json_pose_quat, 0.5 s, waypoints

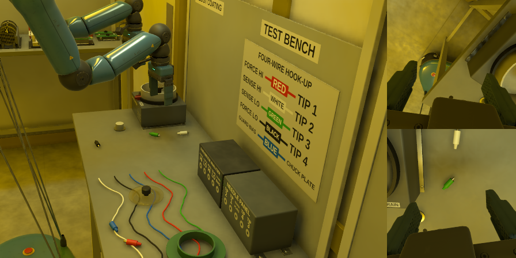R 531 -179 157, 4 0 -100, -5 -100 0, 94. L 606 155 196, 0 0 -100, 17 -98 0, 94. Base. Camera -222 -1378 709, 54 72 -43, 81 -58 5
{"right": {"position": [0.531, -0.179, 0.157], "rotation": [0.001, -1.000, 0.023, -0.021], "gripper": 0.094}, "left": {"position": [0.606, 0.155, 0.196], "rotation": [0.002, 0.996, 0.088, -0.002], "gripper": 0.094}, "base": [0.000, 0.000, 0.000]}

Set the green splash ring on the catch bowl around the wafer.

{"right": {"position": [0.471, -0.293, 0.139], "rotation": [-0.006, -0.992, 0.119, -0.032]}}
